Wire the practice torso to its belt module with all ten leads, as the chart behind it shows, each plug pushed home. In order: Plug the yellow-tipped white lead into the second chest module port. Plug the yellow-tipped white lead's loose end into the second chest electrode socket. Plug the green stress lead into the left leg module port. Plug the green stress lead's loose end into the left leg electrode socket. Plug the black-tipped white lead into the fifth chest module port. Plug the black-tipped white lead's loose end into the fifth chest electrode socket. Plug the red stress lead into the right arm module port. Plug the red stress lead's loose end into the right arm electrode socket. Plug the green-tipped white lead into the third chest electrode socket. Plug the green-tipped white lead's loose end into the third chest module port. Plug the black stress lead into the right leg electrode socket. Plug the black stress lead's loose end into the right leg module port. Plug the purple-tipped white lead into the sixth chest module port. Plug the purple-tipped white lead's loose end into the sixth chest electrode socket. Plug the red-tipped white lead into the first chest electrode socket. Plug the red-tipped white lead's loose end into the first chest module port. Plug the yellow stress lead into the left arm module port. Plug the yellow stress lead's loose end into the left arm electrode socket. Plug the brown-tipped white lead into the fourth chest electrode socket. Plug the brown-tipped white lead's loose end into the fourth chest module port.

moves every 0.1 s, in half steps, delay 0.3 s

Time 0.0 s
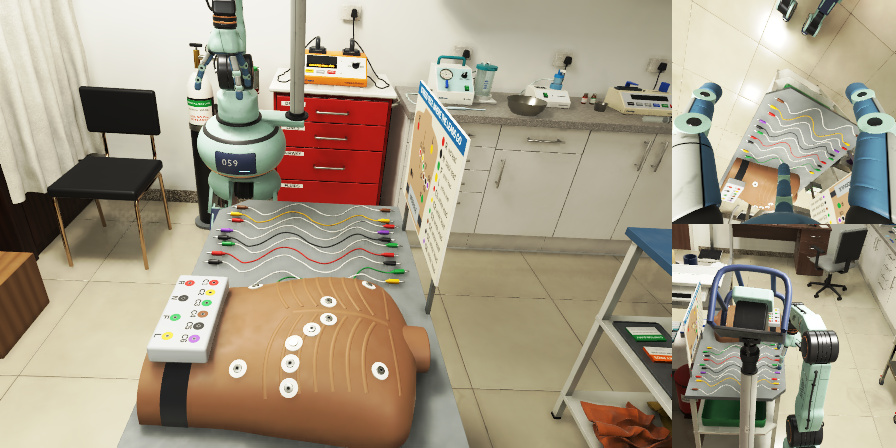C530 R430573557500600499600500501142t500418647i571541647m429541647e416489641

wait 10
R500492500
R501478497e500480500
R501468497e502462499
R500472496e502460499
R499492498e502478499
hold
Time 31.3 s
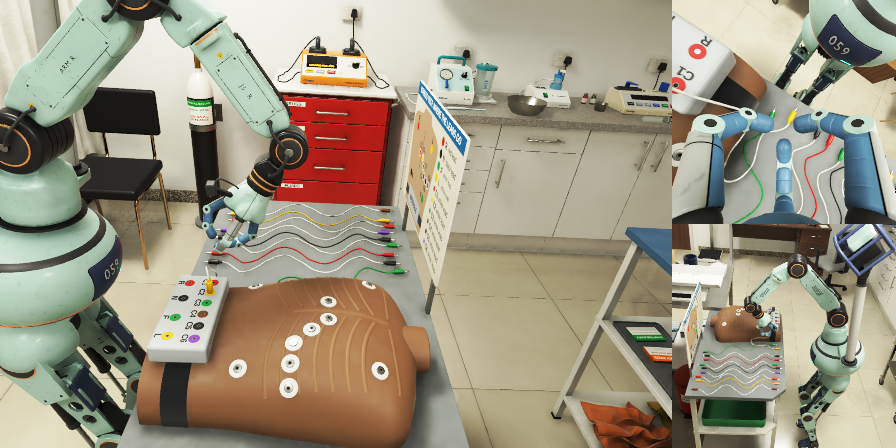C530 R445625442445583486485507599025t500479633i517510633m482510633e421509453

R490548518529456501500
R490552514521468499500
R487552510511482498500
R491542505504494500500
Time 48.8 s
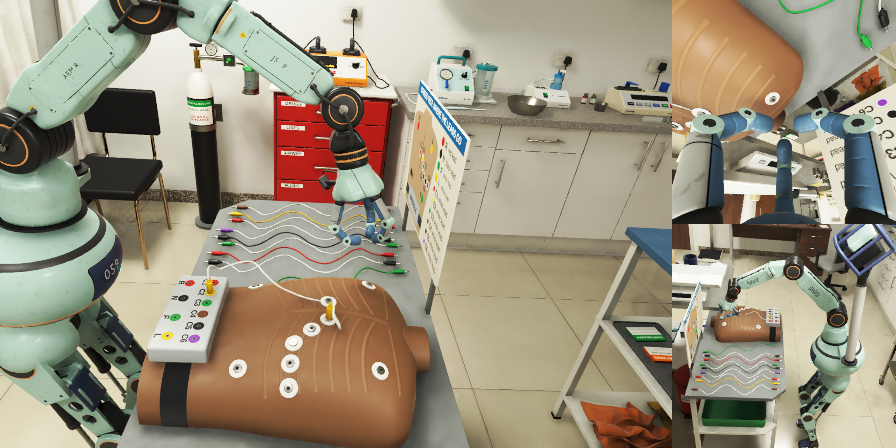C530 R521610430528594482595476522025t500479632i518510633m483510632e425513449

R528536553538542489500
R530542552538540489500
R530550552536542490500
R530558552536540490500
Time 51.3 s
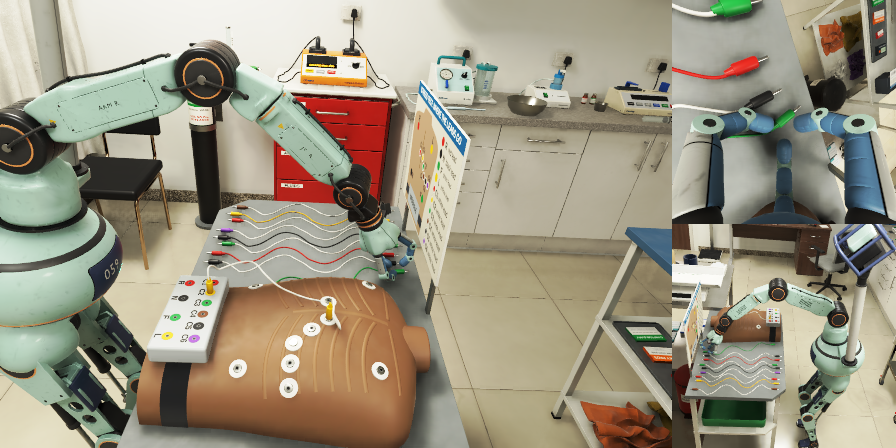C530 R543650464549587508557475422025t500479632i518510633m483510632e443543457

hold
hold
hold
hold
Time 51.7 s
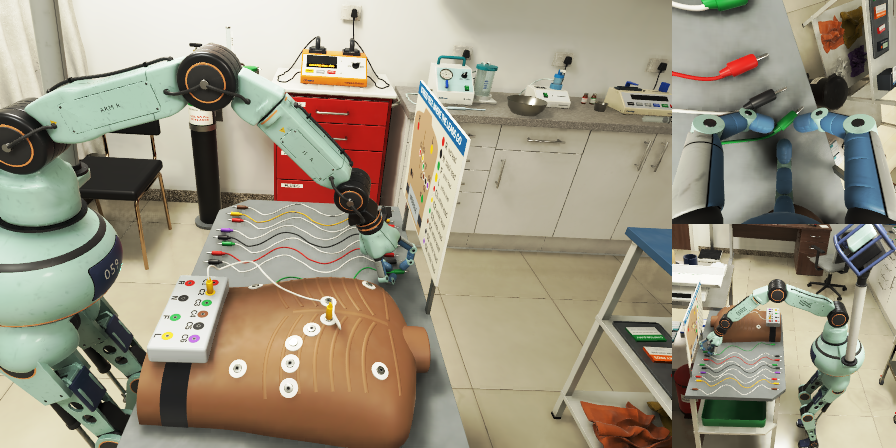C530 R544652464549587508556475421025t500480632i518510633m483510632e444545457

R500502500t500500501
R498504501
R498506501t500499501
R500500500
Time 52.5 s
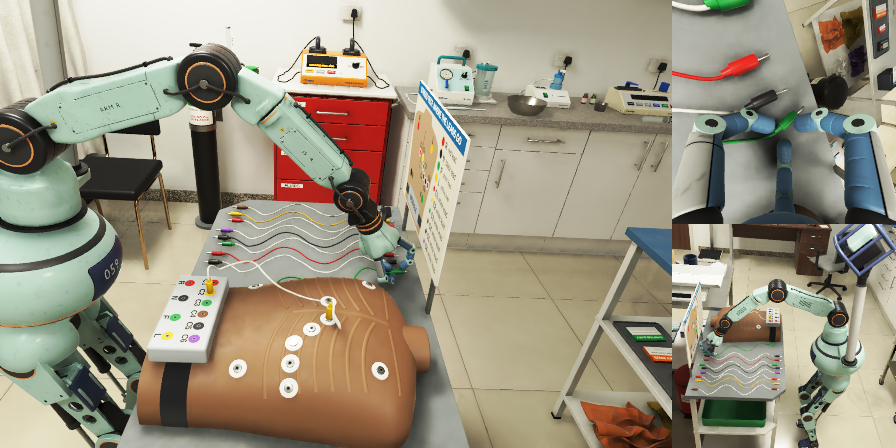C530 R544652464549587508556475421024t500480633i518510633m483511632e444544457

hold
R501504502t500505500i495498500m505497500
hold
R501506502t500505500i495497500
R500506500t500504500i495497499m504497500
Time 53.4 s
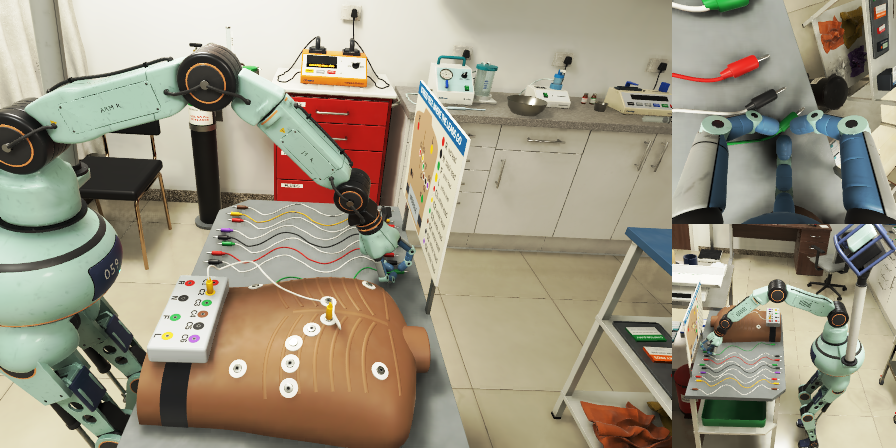C530 R544652464550586508556475421013t500486633i514508633m488507633e444545457

Rm501500500
hold
Rt500502499i497499498m504498497
Rt500504498i495498496m506497495
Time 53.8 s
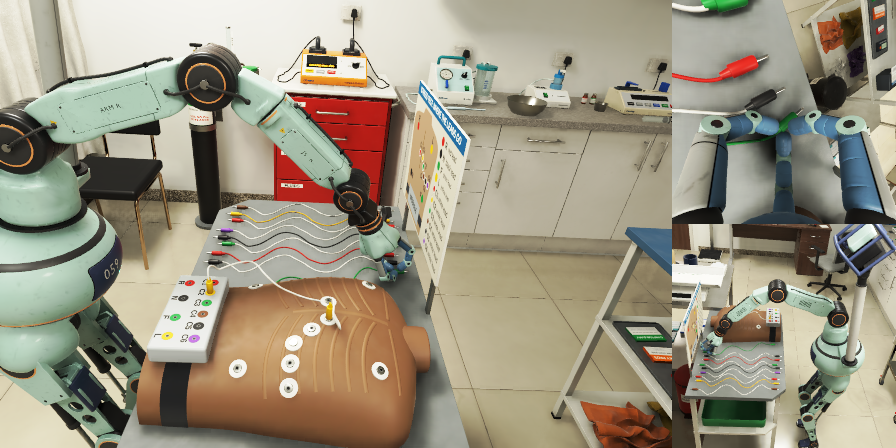C530 R544652464550586508556475421009t500485633i512506633m492504634e444545457

hold
Ri495498498
R500496500m505495496
R503486501499500498500t500504498m506495496
R503480501
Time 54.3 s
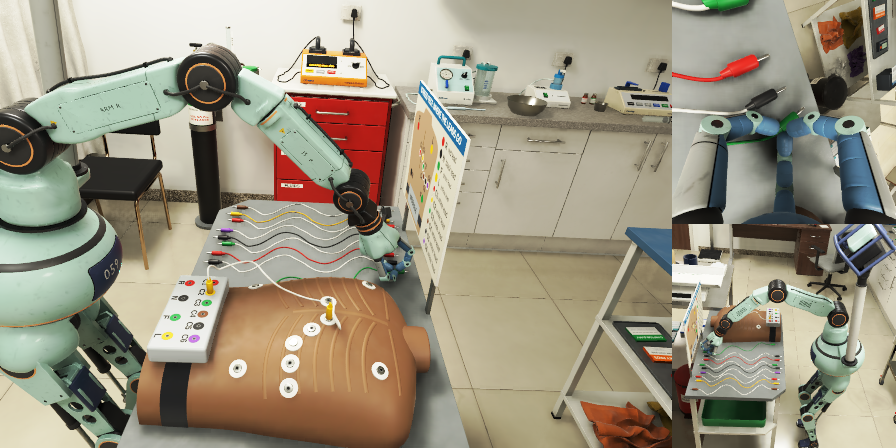C530 R544653464550586508556475421007t500486632i510506630m493505633e444545457

R500476500t500505497i496498498m506495496
R500474500t500504498m506496496
R500476500t500505498m507495495
R500482500t500505497i495497497m508495494
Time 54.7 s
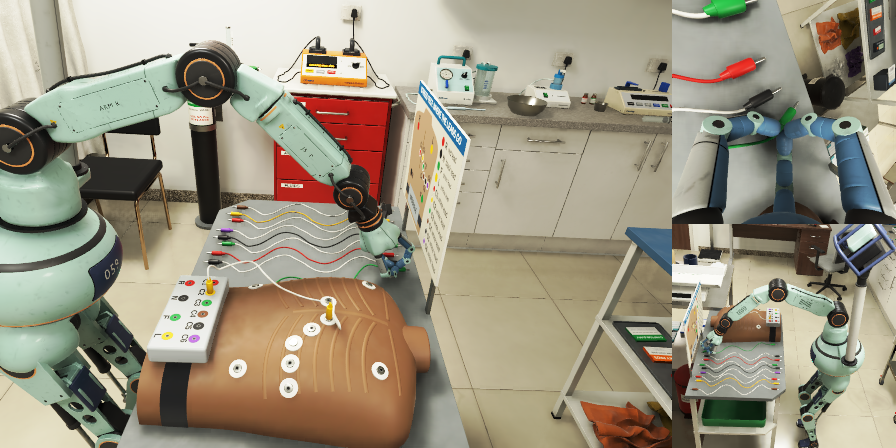C530 R544650464551586507555474421003t500487632i508505630m494504632e444543457

R500486500
R500494500t500505497
hold
hold
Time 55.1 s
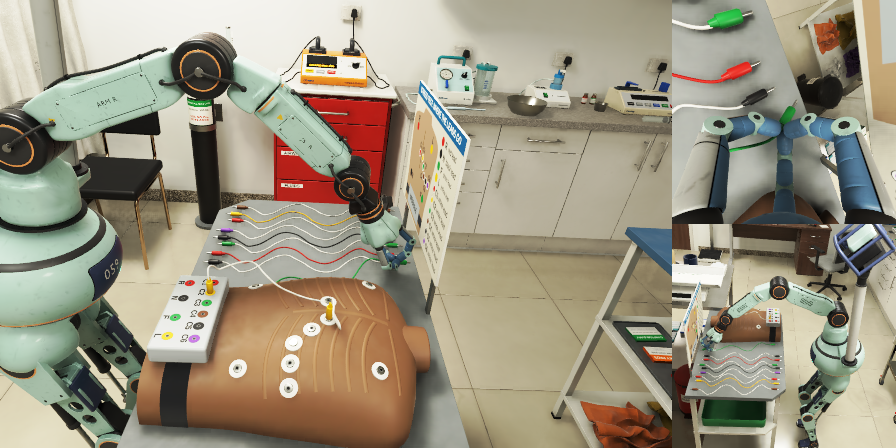C530 R544645464551586507555474421002t500488632i508504631m494504633e442540457

R500500500
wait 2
R496480498
R492460495
R483446487499500506500
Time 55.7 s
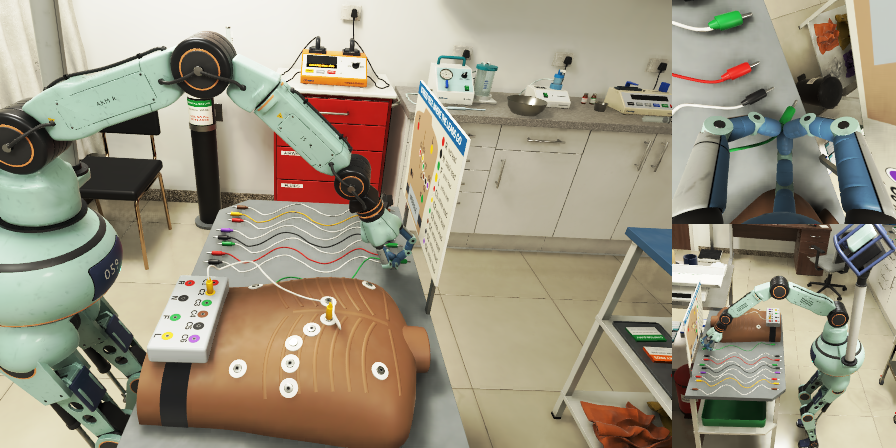C530 R544644464551586507555474421002t500488632i507504631m494504633e442539457

R472438477499502510500
R457434465498504515500t500506497i494497496m509494493
R445432456495506519500t500507496i493496495m510493492
R437438452494506525500i492496494m511492491
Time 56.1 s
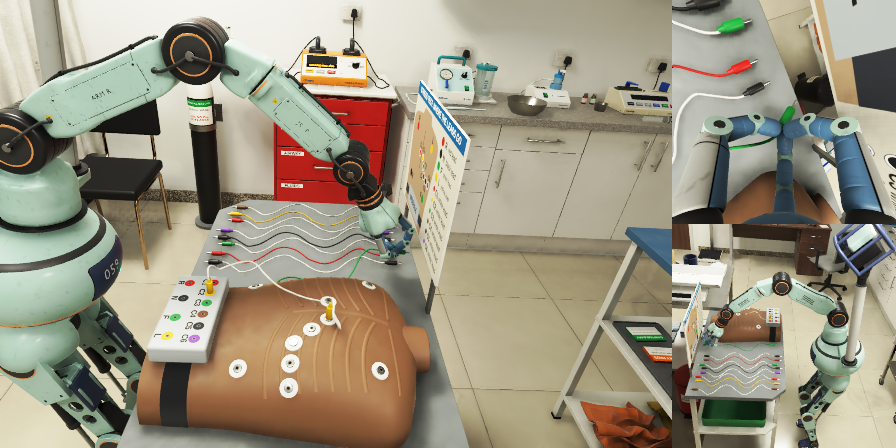C530 R541635462549587507556475421002t500488632i507504631m494504633e439533457

R432442448494508528500t500508495i491496493m512492490
R430448444493508530500
R429454445494508532500i491496494
R427458442493510535500
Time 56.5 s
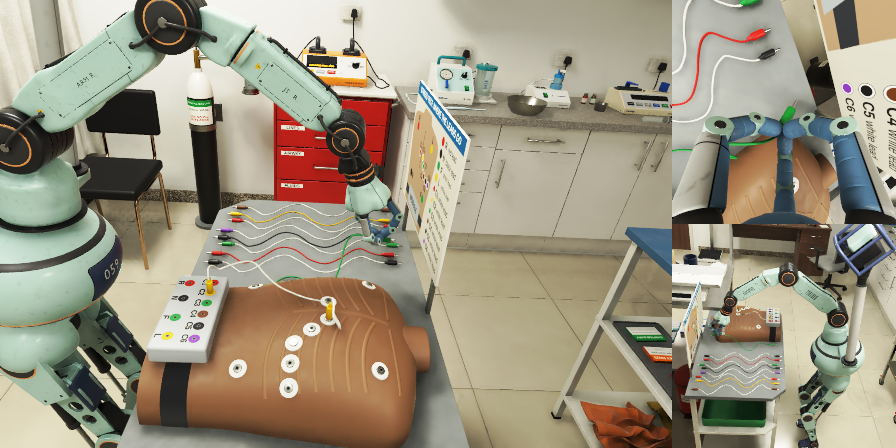C530 R528621452535594502556481419002t500488632i507503631m494505633e432521453

R425462440492510536500
R425466440493510537500m512492490
R424466441493510537500
R423470440493510537500
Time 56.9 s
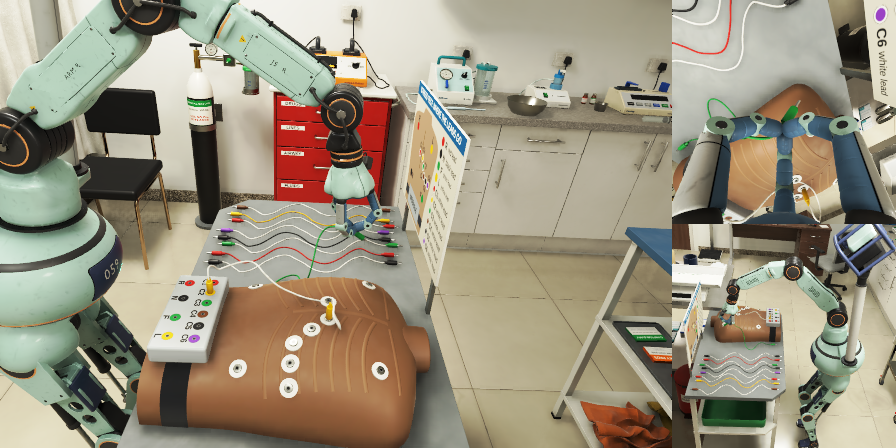C530 R512611440513599496554490416001t500489632i508502631m495504633e425514450

R423472440493510537500
R425476440490510537500
R424476439490510537500
R423478440492510536500
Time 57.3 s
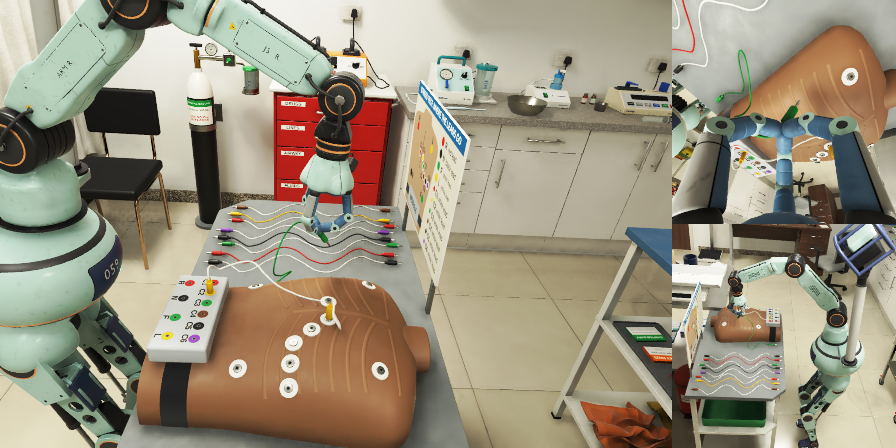C530 R494605427487599491549499413001t500489632i508502631m495504633e423511446

R422480438493510535500
R422482438495508534500
R421486436494508532500
R420488439493508530500
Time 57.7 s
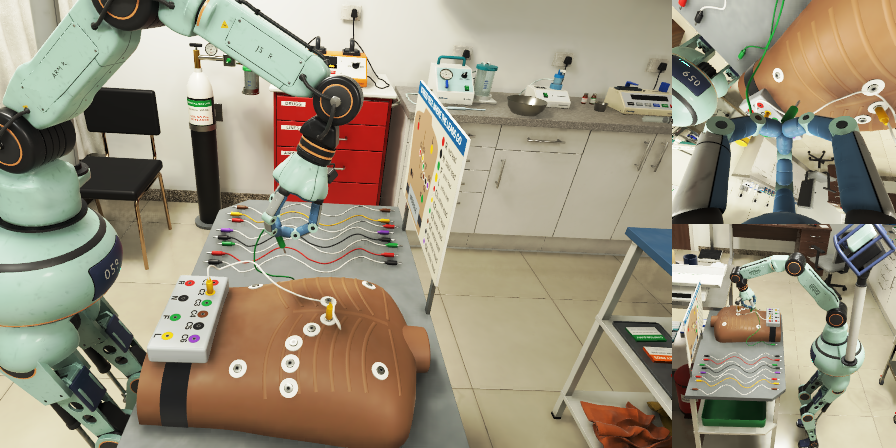C530 R477599413461591487542505409001t500489632i508502631m495504633e422511441

R420492439494506528500
R422500438495504522500
R424510441495504519500
R438530453497504514500
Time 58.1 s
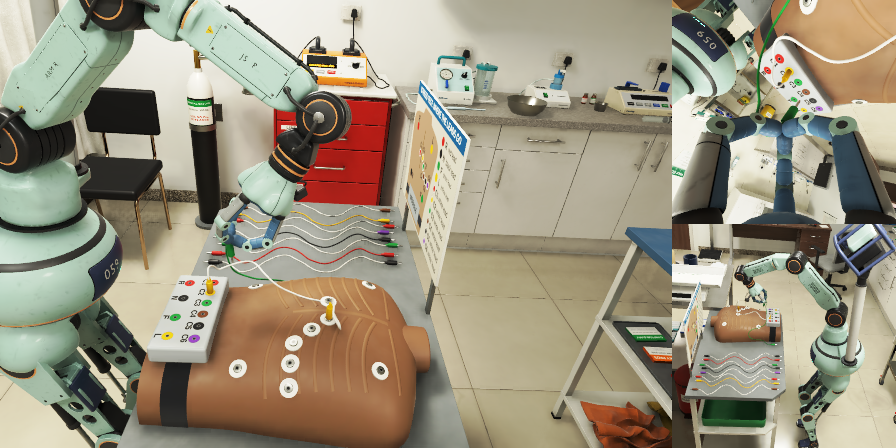C530 R458596400441580487535510407001t500489632i508502631m495504633e420511436

R458548467
R477554481t500507496i492497495m511493492
R489552493i491497494m512493491
R496542498m511493492
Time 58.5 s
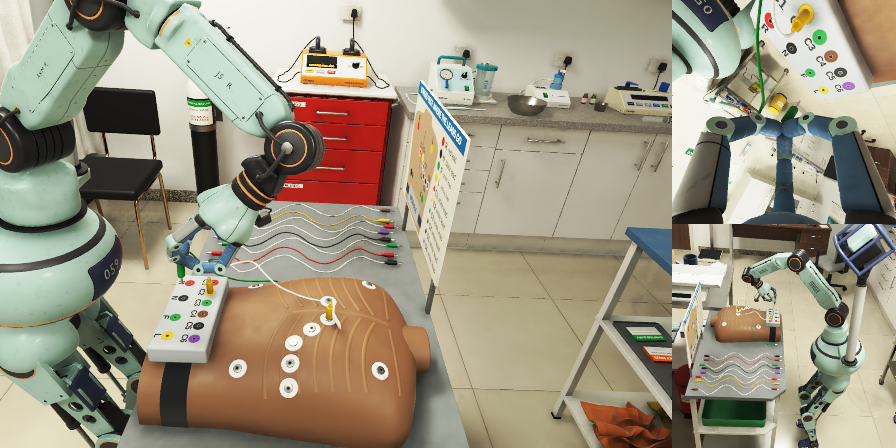C530 R443600388432572487530512405001t500489632i508502631m495504633e418511430

R500532500t500506496i493498495m510494492
hold
R500504500
hold
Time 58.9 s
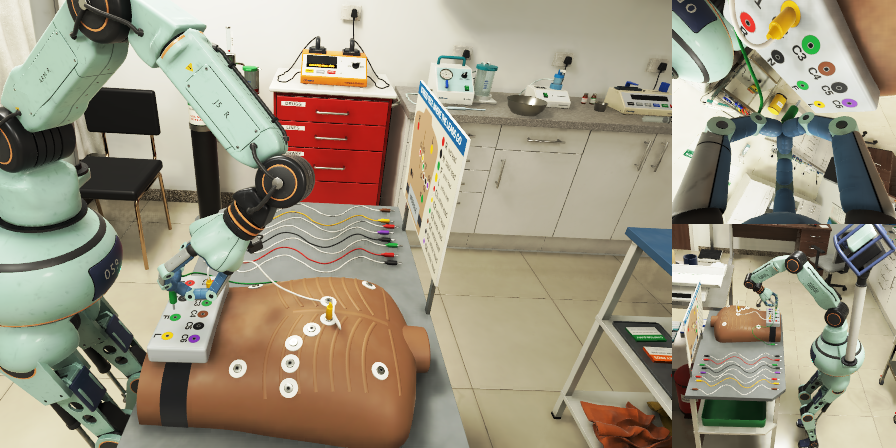C530 R441610387432572487530512405000t500489633i508502632m495504634e420514427

hold
hold
R501502502503500501500
R503504501507500503500
R503508501509500504500
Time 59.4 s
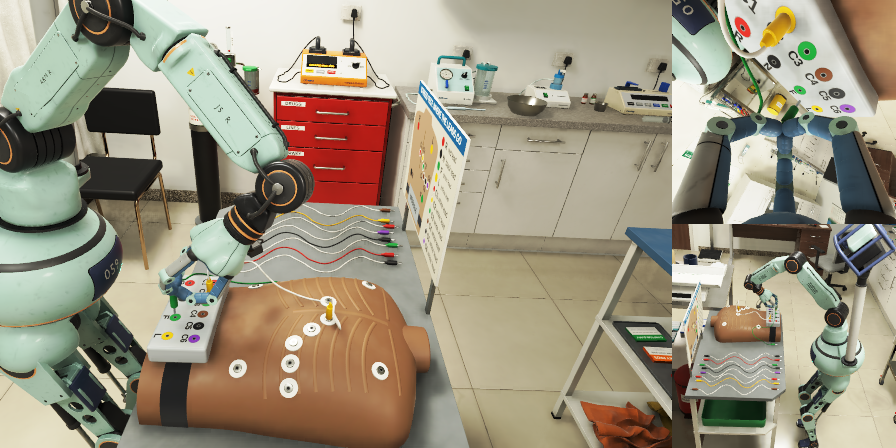C530 R441611387432572487530512405000t500489633i508502632m495504634e421515427

R501508502509500504500
R502508503509500504500
R502508503509500504500
R500508500507500503500
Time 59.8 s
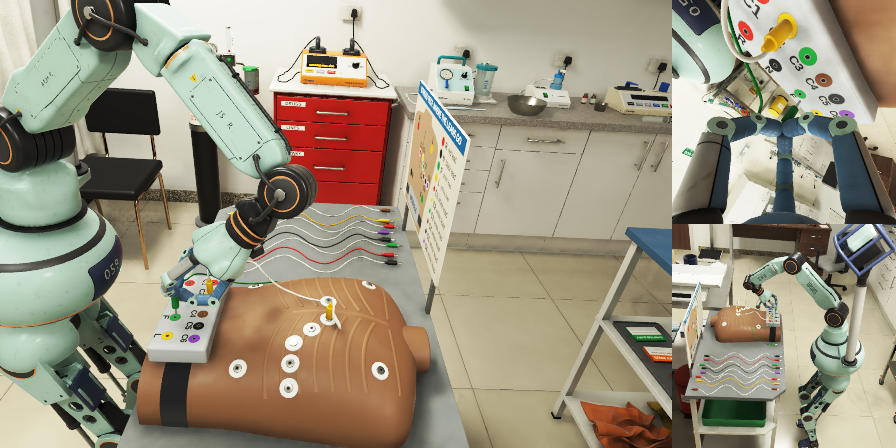C530 R441613387430571491530517406000t500489633i508502632m495504634e422517426

R499504498
R496502498
R496504498
R496504498
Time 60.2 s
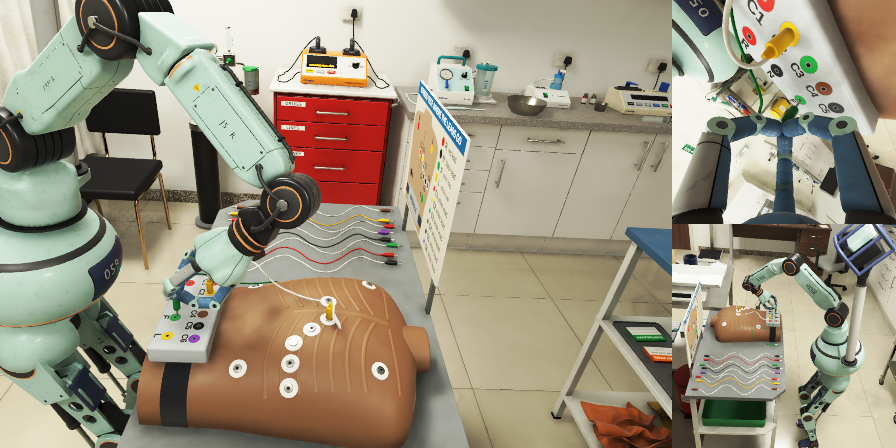C530 R441614387429570494530523407000t500489633i508502632m495504634e424519424

R496502498
R496502498
R496502498
R497502499
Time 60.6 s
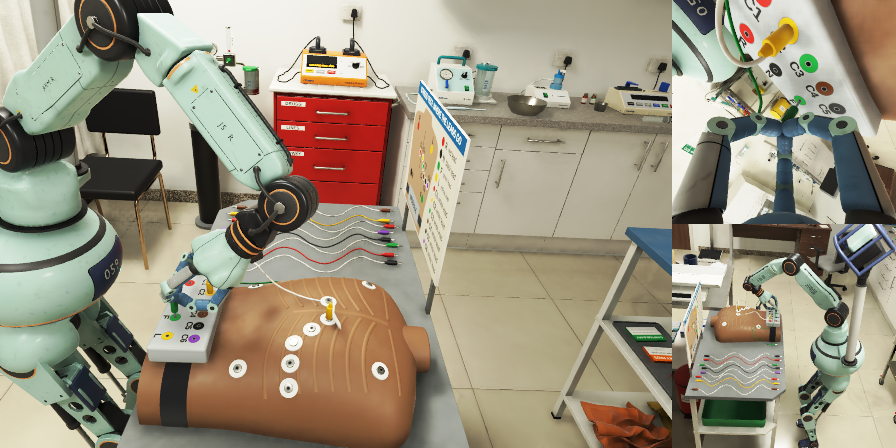C530 R441615387429570494530523407000t500489633i508502632m495504634e424520424

R499504498
R500504500
R501504502
R504506502i491497494m511493491
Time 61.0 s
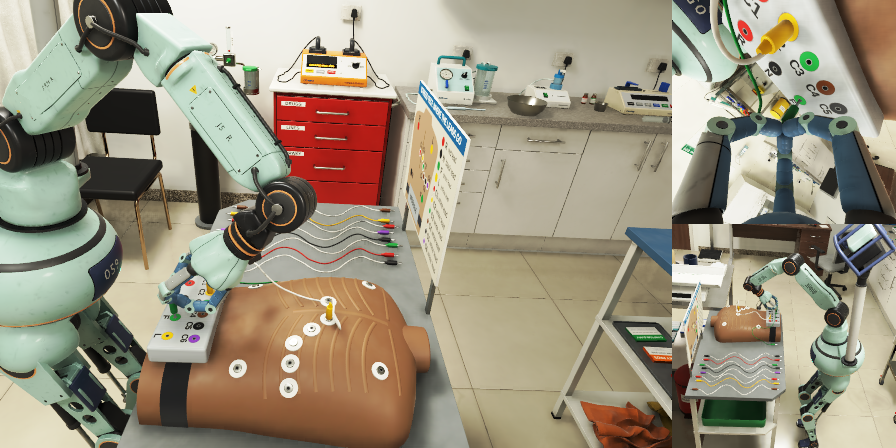C530 R440615386429570494530523407000t500489633i508502632m495504634e424519424

R504506502t500507495m512492490
Rt500508494i489496492m513492489
hold
R500504500
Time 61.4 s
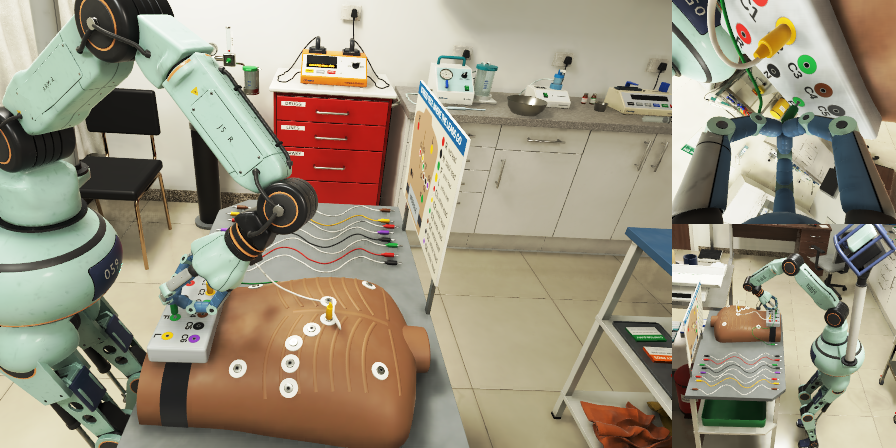C530 R440616387429570494530523407000t500489632i508502632m495504634e424520423

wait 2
R500508500
R498512501
R497514499
R499516498
R499518498
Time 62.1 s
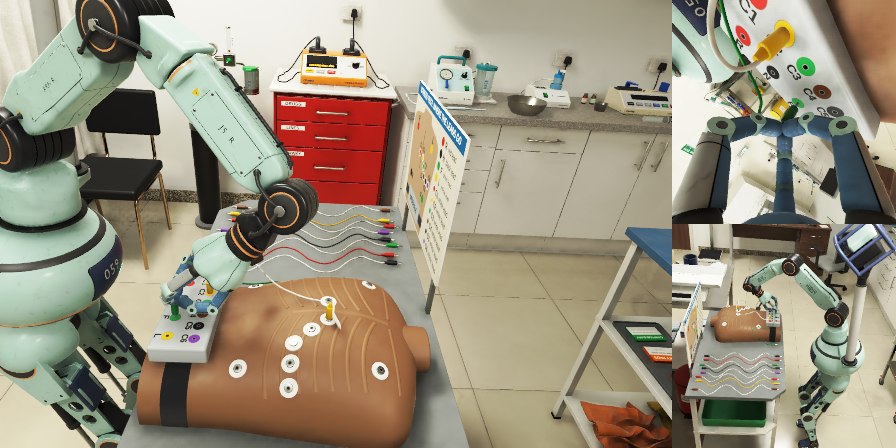C530 R441616387429570494530523407000t500489632i508502632m495504634e424520423

R497520499
hold
hold
hold
